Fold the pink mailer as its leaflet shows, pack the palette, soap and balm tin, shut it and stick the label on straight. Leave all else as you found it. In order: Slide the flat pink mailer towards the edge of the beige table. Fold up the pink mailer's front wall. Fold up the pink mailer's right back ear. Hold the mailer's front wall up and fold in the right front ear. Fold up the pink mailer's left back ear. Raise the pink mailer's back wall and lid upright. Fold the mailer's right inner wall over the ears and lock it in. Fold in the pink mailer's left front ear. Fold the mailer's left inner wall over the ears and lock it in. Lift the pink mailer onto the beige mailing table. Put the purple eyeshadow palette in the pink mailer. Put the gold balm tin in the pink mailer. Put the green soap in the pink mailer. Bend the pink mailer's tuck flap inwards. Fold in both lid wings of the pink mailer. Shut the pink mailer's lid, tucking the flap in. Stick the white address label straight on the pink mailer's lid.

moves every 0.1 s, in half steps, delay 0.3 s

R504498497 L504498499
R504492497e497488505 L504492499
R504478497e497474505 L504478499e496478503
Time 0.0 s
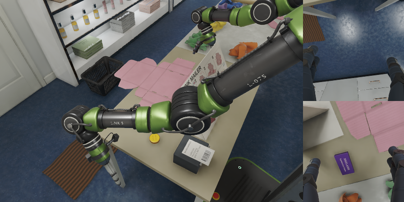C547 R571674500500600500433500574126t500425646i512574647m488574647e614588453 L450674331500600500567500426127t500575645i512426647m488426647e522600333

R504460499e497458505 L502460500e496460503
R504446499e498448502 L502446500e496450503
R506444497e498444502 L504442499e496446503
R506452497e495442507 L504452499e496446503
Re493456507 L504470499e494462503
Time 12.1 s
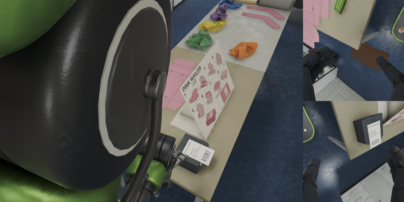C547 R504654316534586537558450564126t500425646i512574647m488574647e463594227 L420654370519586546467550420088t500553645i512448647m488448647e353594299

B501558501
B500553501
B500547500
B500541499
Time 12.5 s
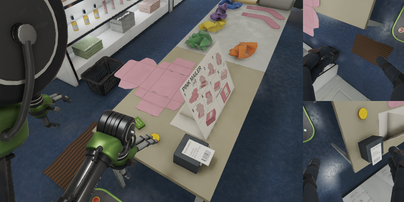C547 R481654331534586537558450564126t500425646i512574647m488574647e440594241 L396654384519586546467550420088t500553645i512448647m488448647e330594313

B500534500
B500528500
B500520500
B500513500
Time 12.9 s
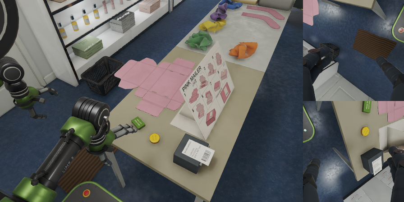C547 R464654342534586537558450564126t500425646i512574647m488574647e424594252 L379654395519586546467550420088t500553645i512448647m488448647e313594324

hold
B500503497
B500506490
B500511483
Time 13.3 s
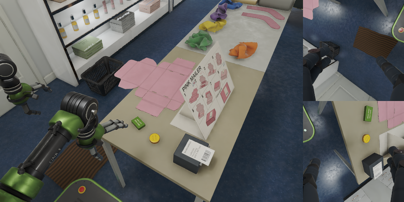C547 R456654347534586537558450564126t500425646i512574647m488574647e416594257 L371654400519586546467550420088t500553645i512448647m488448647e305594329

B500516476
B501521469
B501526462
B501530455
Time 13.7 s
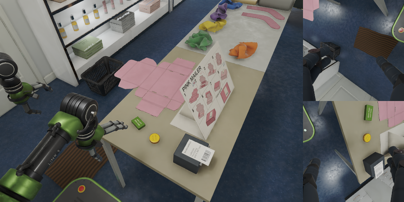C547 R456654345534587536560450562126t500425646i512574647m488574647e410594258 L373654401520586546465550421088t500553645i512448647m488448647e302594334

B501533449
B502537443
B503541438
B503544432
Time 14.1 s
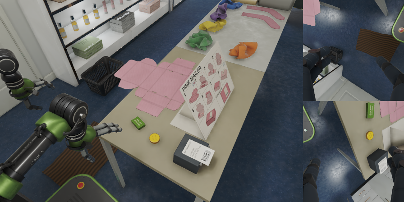C547 R450654343538586533566450556126t500425646i512574647m488574647e398594260 L373654407525586544457550425088t500553645i512448647m488448647e297594345

B503547428
B503550424
B504552420
B504554417
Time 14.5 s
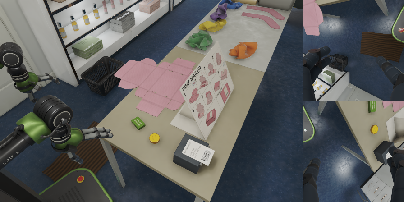C547 R440654340543586526575450544126t500425646i512574647m488574647e375594267 L376654416532586539445550433088t500553645i512448647m488448647e290594369

B504556414
B505557413
B505558411
B505558411
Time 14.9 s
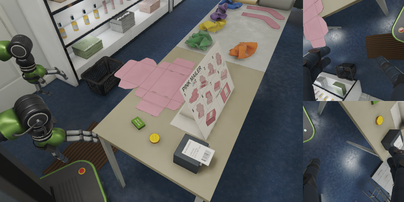C547 R427654339548586515582450526126t500425646i512574647m488574647e347594282 L381654427540586531432550447088t500553645i512448647m488448647e288594400

B505559410
B505558410
B505558411
B504556413
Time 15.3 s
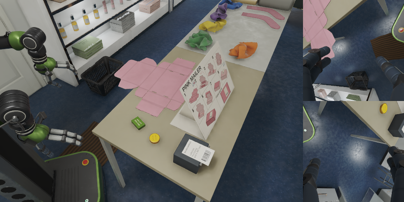C547 R412654341550586503586450505126t500425646i512574647m488574647e321594306 L390654438546586520420550466088t500553645i512448647m488448647e293594435

B504555416
B504553419
B504551422
B503549425
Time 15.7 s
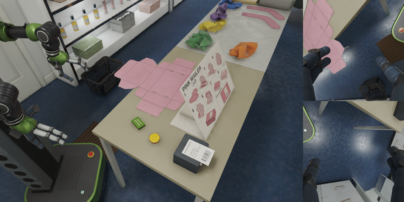C547 R399654347549586490585450483126t500425646i512574647m488574647e302594336 L402654447550586507415550487088t500553645i512448647m488448647e307594468

B503546430
B503543435
B502539440
B502535446
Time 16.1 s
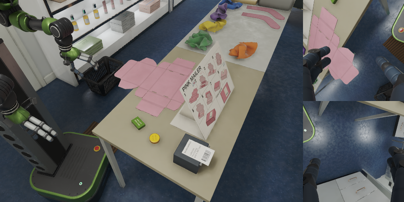C547 R389654355546586479579450464126t500425646i512574647m488574647e291594366 L414654451550586496414550507088t500553645i512448647m488448647e326594493

B501531452
B501527458
B500523465
B501518472
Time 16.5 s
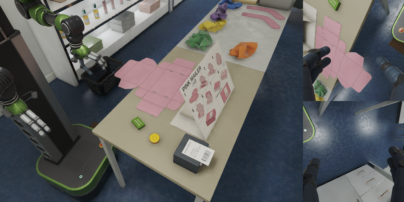C547 R382654362541586472571450451126t500425646i512574647m488574647e288594390 L424654453549586487416550522088t500553645i512448647m488448647e345594510

B501514479
B500509486
B500505493
B500504498
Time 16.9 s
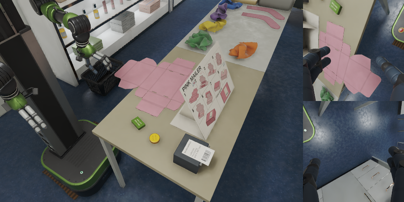C547 R379654367538586467566450444126t500425646i512574647m488574647e288594405 L430654453547586482419550530088t500553645i512448647m488448647e357594518

B500509500
B500518501
B500528500
B501537500
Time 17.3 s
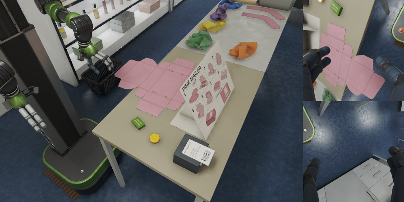C547 R378654368537586466564450442126t500425646i512574647m488574647e289594409 L432654453546586481420550533088t500553645i512448647m488448647e360594520

B501544500
B501551500
B501556500
B501561500
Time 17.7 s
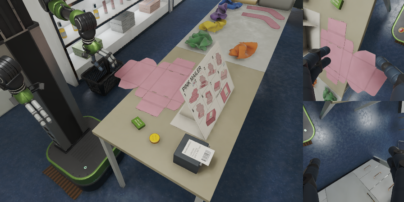C547 R383654376538586467564450442126t500425646i512574647m488574647e294594417 L436654461547586481420550533088t500553645i512448647m488448647e365594528

B501565500
B501568500
B502570500
B502571500
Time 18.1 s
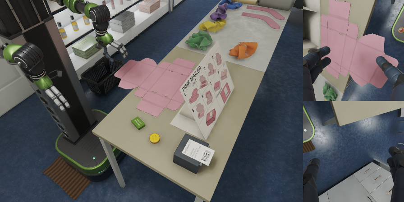C547 R396654395538586467564450442126t500425646i512574647m488574647e307594436 L449654480547586481420550532088t500553645i512448647m488448647e378594547

B502571500
B501569500
B501566500
B501562500
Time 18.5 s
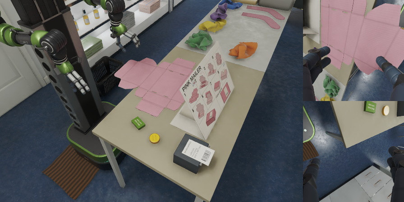C547 R412654419537586467564450442126t500425646i512574647m488574647e323594460 L465654504547586481420550532088t500553645i512448647m488448647e394594571

B501558500
B501552500
B501546500
B501538500
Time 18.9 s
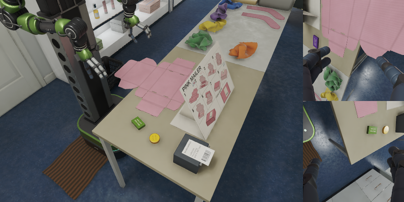C547 R429654445537586466564450442126t500425646i512574647m488574647e341594487 L482654529546586481420550532088t500553645i512448647m488448647e412594598

B500530500
B500522500
B500513500
hold
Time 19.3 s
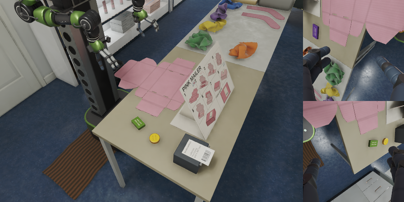C547 R439654460537586466564450442126t500425646i512574647m488574647e350594501 L492654545546587481420550532088t500553645i512448647m488448647e421594612

hold
R518512499494472501500 L527510476496524499500 B500500500
R541522504488444504500 L556520457490550500500
R562530509485422506500 L584530442486572500500
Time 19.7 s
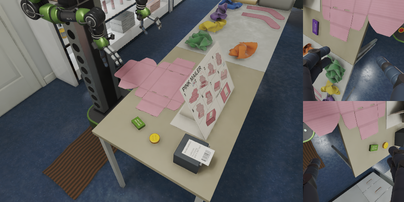C547 R441654464537586466564450442126t500425646i512574647m488574647e352594504 L495654549546586481420550532088t500553645i512448647m488448647e423594615

R568532510483416507500 L595534437486580500500
R568534510483416507500 L597534430489582496500
R566534510483414507500 L594534425491582493500
R566534508483416507500 L587534424490582489500
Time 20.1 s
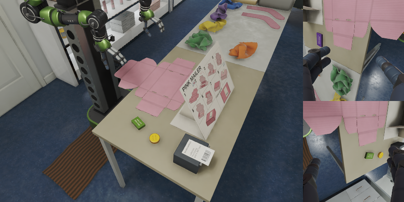C547 R446657464544586472577448462126t500425646i512574647m488574647e354596499 L501657542541585467429552547088t500553645i512448647m488448647e424598605

R566532508481416507500 L584534426488582486500
R566532510481416507500 L578532431485582482500
R567532512481416509500 L575532434482580478500
R567532512481416509500 L573530436482578476500
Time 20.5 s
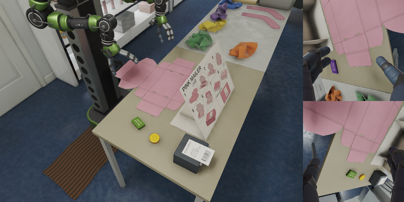C547 R458663466551585488586450509126t500425646i512574647m488574647e361600493 L517663529522581446459558571088t500553645i512448647m488448647e438606590

R569530512481416509500 L571532436482578474500
R569530512479416509500 L571530438480578475500
R569530512479416509500 L569530437480578473500
R567532512479416509500 L569530437480576473500
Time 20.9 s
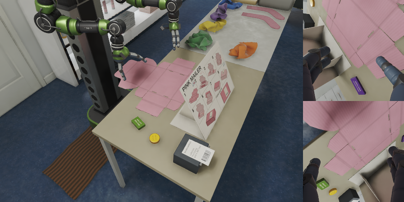C547 R470669468549587503572458555126t500425646i512574647m488574647e371604489 L530669517502574433502567574088t500553645i512448647m488448647e453608581

R567530512479416509500 L567530437482576472500
R567530514479416509500 L565528439482574472500
R569530514477418510500 L560524444484568474500
R569530514478418512500 L543516461489548481500
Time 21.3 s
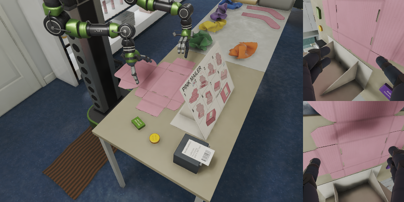C547 R482674470539591515538470587126t500425646i512574647m488574647e381607487 L542674506480567429543572555088t500553645i512448647m488448647e469608573

R567530514478418512500
R567530516477418510500
R565530516477418510500
R565530516475418510500
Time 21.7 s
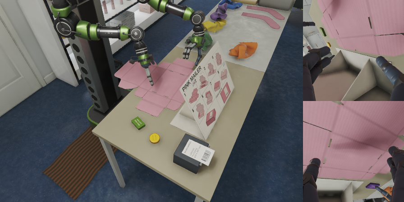C547 R493680473524595519493483598126t500425646i512574647m488574647e393608485 L552678496461564434569568525088t500553645i512448647m488448647e488603564

R567530516475418510500
R567530516475418510500
R563530517477422510500
R542530512483444507500
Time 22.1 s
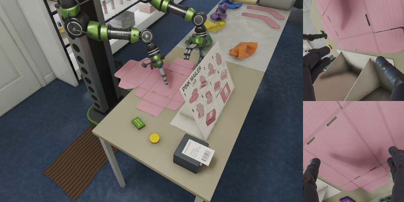C547 R504685475509599514448493585126t500425646i512574647m488574647e406608485 L553679496460565435571567523088t500553645i512448647m488448647e489602564

R519530507
R502530502
R498530500
R496532499
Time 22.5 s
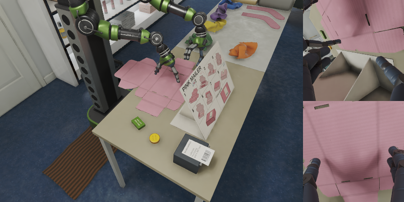C547 R515691478500600502416499555126t500425646i512574647m488574647e419607485 L553679496460565435571567523088t500553645i512448647m488448647e489602564

R498532498
R498532500
R498530500
R498520500
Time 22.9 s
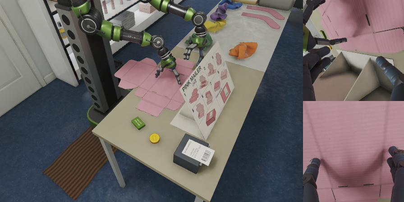C547 R516696478499600501414499551126t500425646i512574647m488574647e422606485 L553679496460565435571567523088t500553645i512448647m488448647e489602564

hold
R498502500
hold
hold
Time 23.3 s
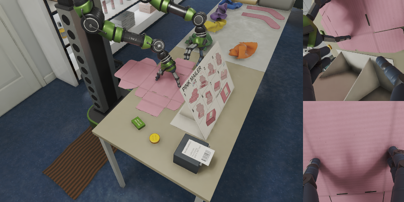C547 R516702478499600501414499552126t500425645i512574647m488574647e424605485 L553679496460565435571567523088t500553645i512448647m488448647e489602564

R472506512
R445508525500502500500
R420510531500504500500
R411508526500508500500
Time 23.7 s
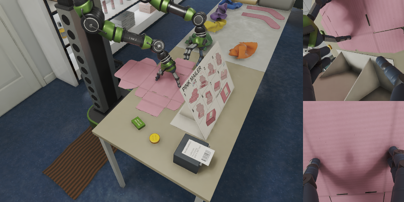C547 R516702478500600501414500552126t500424645i512574647m488574647e424605485 L553679496460565435571567523088t500553645i512448647m488448647e489602563

R429508515t500502501
Rt500503501
Ri500502499m500502499
hold
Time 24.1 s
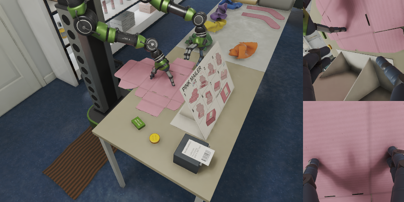C547 R505702482500600501416499554126t500423645i512573647m488573647e415607486 L553679496460565435571567523088t500553645i512448647m488448647e489602564

Rt500503501i500503499
R486508500t500504502
R471508507498502500500m500502500
R452508514
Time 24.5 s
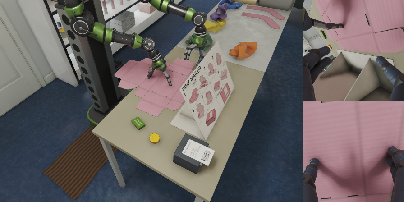C547 R503702483500600501416499555126t500424645i512573647m488573647e411608486 L553679496460565435571567523088t500553645i512448647m488448647e489602563

R438508520498504500500i500503499
R433508523500504500500t500505502
R433508523500506500500m500502499
R436508520
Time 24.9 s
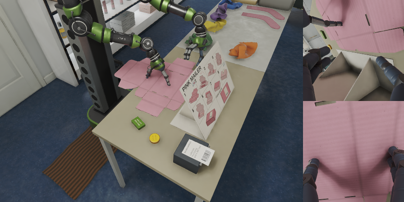C547 R500702484500600501417500555126t500424645i512574647m488574647e408608486 L553679496460565435571567523088t500553645i512448647m488448647e489602564

R452508514
R469508509t500505502
hold
R490506502500502502500t500506503i500500501m500502499
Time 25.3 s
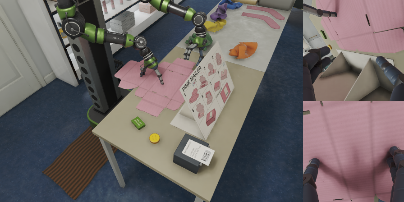C547 R490702488501600501418500558126t500424645i512575646m488574647e398609485 L553679496460565435571567523088t500553645i512448647m488448647e489602564

hold
Rt500507503m500503499
R488506502i500499500
R473508508500502502500
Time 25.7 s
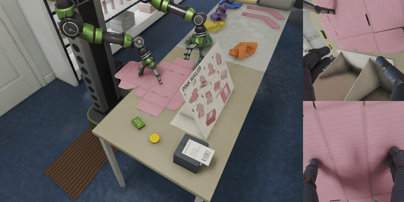C547 R489702488501600501419500558126t500423645i512576646m488574647e397609485 L553679496460565435571567523088t500553645i512448647m488448647e489602563

R456508515500504502500t500507503i500498500
R443508521i500500499m500499500
R437506524500506502500t500507503m500498501
R435506526500506502500t500508503m500498501
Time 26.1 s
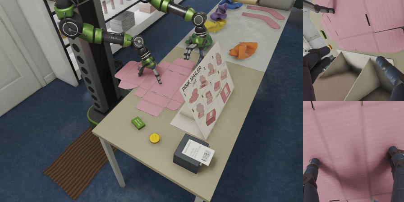C547 R487702489501600500419500558126t500424645i512573647m488577646e397609484 L553679496460565435571567523088t500553645i512448647m488448647e489602563

R439506524t500509503i500502499
R456506517503504504500t500509503m500499500
R473506508i500501500
Rt500509503
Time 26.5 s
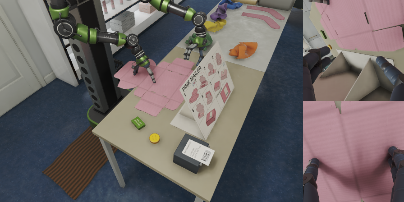C547 R478702493501600500420501561126t500424645i512573646m488575647e390608482 L553679496460565435571567523088t500553645i512448647m488448647e489602564

Ri500500501
hold
R490502502t500510502i500495500m500496500 L495500497
R490490502t500515501i500487500m500488500 L485506480
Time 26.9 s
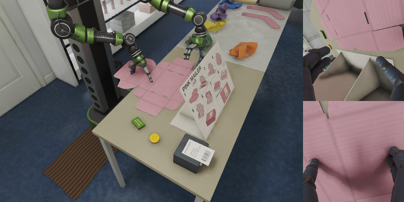C547 R475702494501600500421501561126t500424645i512575646m488574647e387608481 L553679496460565435571567523088t500553645i512448647m488448647e489602563

R492474501m500488500 L472514462
R494460501t500513501i500489500m500489500 L461518447498500500500
R495454497505504503500t500511500i500489500m500489500 L459520446
R481456479515520508500t500511500i500489500m500489500 L470514462
R466458461533538515500t500511500i500489500m500489500 L483506480
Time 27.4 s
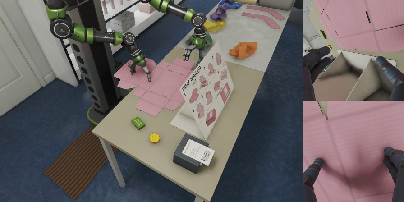C547 R474701494500600500421500561111t500436646i512564647m488563647e386608481 L551680493460565435571567523088t500553645i512448647m488448647e489602563

R451464445546552521500t500511500i500489500m500489500
R444468442552556524500t500511500i500489500m500489500
R442476440552556524500t500511500i500489500m500489500
R440480440554554524500t500511500i500488500m500488500
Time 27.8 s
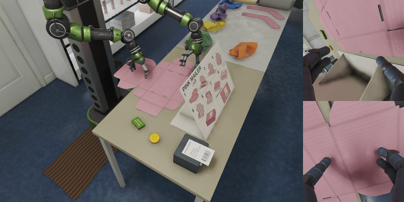C547 R472693491497600508427492568086t500448646i512551647m488551647e381607481 L546683486460564435571567522088t500553645i512448647m488448647e488602560

R438486441554554522500t500512500i500488500m500488500
R438492439555556518500t500512500i500488500m500488500
R436502441555556514500t500512500i500488500m500488500
R435512443556556512500t500508498i500494499m500494499
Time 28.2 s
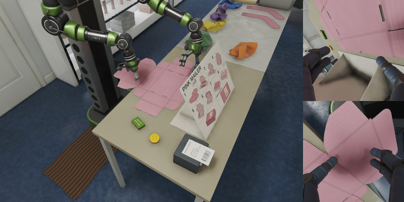C547 R462689482491591541456460580059t500462646i512538647m488538647e378606489 L546683486460564435571567522088t500553645i512448647m488448647e487602560

R435526449556556508500t500521492i500484495m500484495
R438538453557556503500t500504499i500497499m500497499
R448552462557556499500t500511497i500490498m500490498
R457564468556554497500t500491503i500504502m500504502
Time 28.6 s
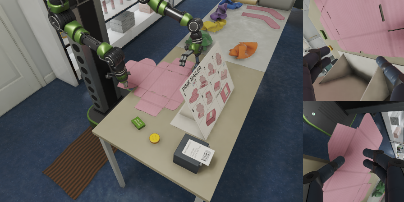C547 R452688473502571570486431571033t500475646i512525647m488525647e384607497 L546683486460564435571567522088t500553645i512448647m488448647e488602560

R467566481552550496500t500492503m500504502
R474562492548546495500i500505502
R482550501538538494500
R491530505524524496500
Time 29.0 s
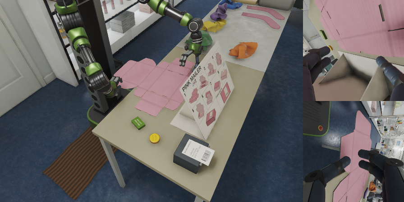C547 R443695466528544585506410544014t500486643i512517645m488517645e396608491 L546683486460564435571567522088t500553645i512448647m488448647e487602560

R495514505
hold
hold
hold
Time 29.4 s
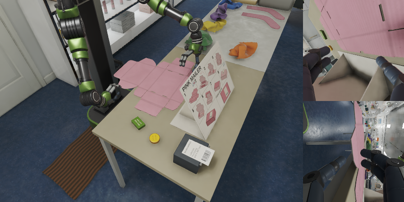C547 R441704464550521584510402519028t500477646i512522647m488522647e402608474 L546683486460564435571567522088t500553645i512448647m488448647e487602560

hold
hold
R498498502
R499498504 L498498502
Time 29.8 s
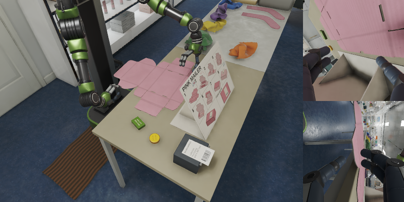C547 R440704465550520584510402518028t500477646i512522647m488522647e402608473 L546683486460564435571567522088t500553645i512448647m488448647e487602560

hold
hold
hold
R504502514t500503500i500497500m500497500
R512506524500502500500t500504499i500497499m500497499
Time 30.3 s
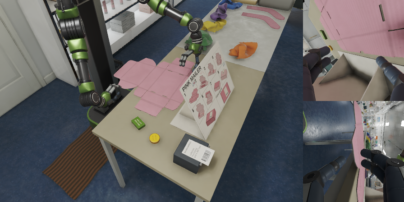C547 R440704465550521584510402518028t500477646i512522647m488522647e402608474 L546683486460564435571567522088t500553645i512448647m488448647e487602560

R518506536t500511496i500492497m500491497
R520504539t500504499i500497499m500497499
R521500541t500508498i500494499m500494499
R520500537t500495502i500503502m500503502
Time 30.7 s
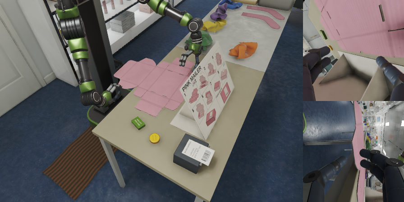C547 R442705467551521584511402518023t500480645i512519646m488519646e402608475 L546683486460564435571567522088t500553645i512448647m488448647e487602560

R514498526
hold
hold
Rm500501500
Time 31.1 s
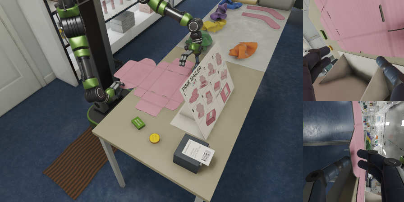C547 R446705474551521584511402518018t500482645i512517646m488517646e401609481 L546683486460564435571567522088t500553645i512448647m488448647e487602560

hold
Rt500504500i500496500m500495500
R498498502i500495500
Rt500505500i500495500m500495500
R498496502t500505500i500495500m500494500
R500496502t500504500i500495500m500495500
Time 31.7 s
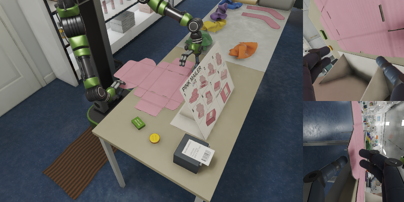C547 R446705475551521584511402518021t500480645i512518647m488518647e401609481 L546683486460564435571567522088t500553645i512448647m488448647e487602560

R500496502t500505500i500495500m500494500
R500496502t500505500i500494500m500494500
Rt500505500i500494500m500494500
R497496505t500501500i500499500m500499500
